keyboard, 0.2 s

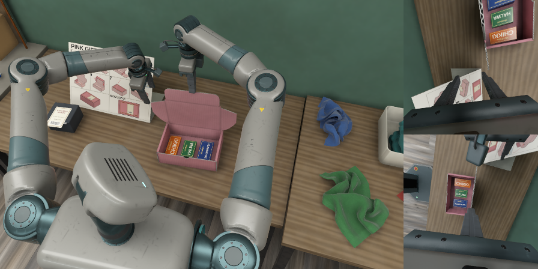R -62 884 906, 0 100 0, 21 0 98, 0. L -250 997 1002, 5 97 25, -22 26 -94, 66. Base. Camera 1972, -2 79 62, 100 3 0

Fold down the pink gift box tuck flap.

R> a3 f10 s17
